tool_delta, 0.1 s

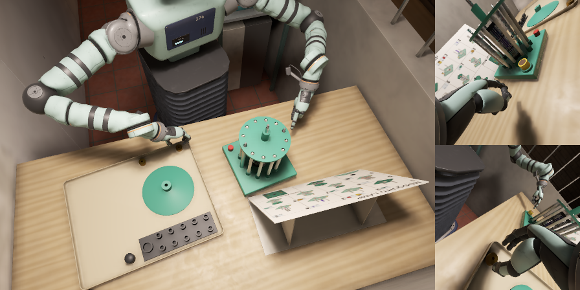R -148 945 507, 0 100 0, 97 0 26, 35, tips 13 15 105, 20 63 105, 5 63 106. L 285 937 611, 0 100 0, 19 0 98, 0, tips 28 -66 80, 24 -93 102, 4 -34 54. Base. Camera 1000, 0 89 46, 100 1 0

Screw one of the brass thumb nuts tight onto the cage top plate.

R501499508501500499501t500500500i500500500 L500500500500500500500t500500500i500500500m500500500 B500500500
